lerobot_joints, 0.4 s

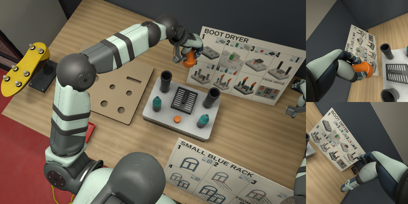R joints 162 17 -10 89 -7 -37 -25, 563 -318 374, 0 0 -100, 98 22 0, 81, tips 13 -10 103, 18 89 104, 3 90 105, -11 90 102. L joints 141 9 29 77 4 -40 -32, 588 41 332, -8 -5 -100, -74 68 3, 28, tips 14 -18 104, 18 -57 105, 3 -61 106, -10 -58 102. Torso joints 712. Base. Camera 106 -39 1124, 32 15 -94, 44 -90 1
{"right_j1.pos": 161.9, "right_j2.pos": 16.7, "right_j3.pos": -9.7, "right_j4.pos": 89.2, "right_j5.pos": -6.9, "right_j6.pos": -36.6, "right_j7.pos": -25.3, "right_grip.pos": 100, "right_thumb_x.pos": 12.5, "right_thumb_y.pos": -10.3, "right_thumb_z.pos": 103.3, "right_index_x.pos": 17.8, "right_index_y.pos": 89.0, "right_index_z.pos": 104.3, "right_middle_x.pos": 3.3, "right_middle_y.pos": 89.6, "right_middle_z.pos": 105.3, "right_ring_x.pos": -10.6, "right_ring_y.pos": 89.9, "right_ring_z.pos": 102.2, "left_j1.pos": 141.4, "left_j2.pos": 8.5, "left_j3.pos": 29.3, "left_j4.pos": 77.3, "left_j5.pos": 4.3, "left_j6.pos": -39.9, "left_j7.pos": -31.8, "left_grip.pos": 35, "left_thumb_x.pos": 13.8, "left_thumb_y.pos": -17.9, "left_thumb_z.pos": 104.3, "left_index_x.pos": 17.7, "left_index_y.pos": -56.8, "left_index_z.pos": 105.3, "left_middle_x.pos": 3.2, "left_middle_y.pos": -60.6, "left_middle_z.pos": 106.2, "left_ring_x.pos": -10.2, "left_ring_y.pos": -58.0, "left_ring_z.pos": 102.3, "t1.pos": 712.1, "forward.pos": 0.0, "left.pos": 0.0, "turn_left.pos": 0.0}

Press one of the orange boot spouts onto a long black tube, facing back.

{"right_j1.pos": 161.9, "right_j2.pos": 16.8, "right_j3.pos": -9.7, "right_j4.pos": 89.2, "right_j5.pos": -6.9, "right_j6.pos": -36.6, "right_j7.pos": -25.3, "right_grip.pos": 100, "right_thumb_x.pos": 12.5, "right_thumb_y.pos": -10.3, "right_thumb_z.pos": 103.3, "right_index_x.pos": 17.8, "right_index_y.pos": 89.0, "right_index_z.pos": 104.3, "right_middle_x.pos": 3.3, "right_middle_y.pos": 89.6, "right_middle_z.pos": 105.3, "right_ring_x.pos": -10.6, "right_ring_y.pos": 89.9, "right_ring_z.pos": 102.2, "left_j1.pos": 135.0, "left_j2.pos": 4.3, "left_j3.pos": 32.8, "left_j4.pos": 69.1, "left_j5.pos": -3.4, "left_j6.pos": -47.6, "left_j7.pos": -39.0, "left_grip.pos": 17, "left_thumb_x.pos": 13.8, "left_thumb_y.pos": -31.9, "left_thumb_z.pos": 101.3, "left_index_x.pos": 17.4, "left_index_y.pos": -52.5, "left_index_z.pos": 104.3, "left_middle_x.pos": 3.7, "left_middle_y.pos": -52.9, "left_middle_z.pos": 104.0, "left_ring_x.pos": -10.4, "left_ring_y.pos": -56.1, "left_ring_z.pos": 101.5, "t1.pos": 712.1, "forward.pos": -0.1, "left.pos": 0.1, "turn_left.pos": 0.0}
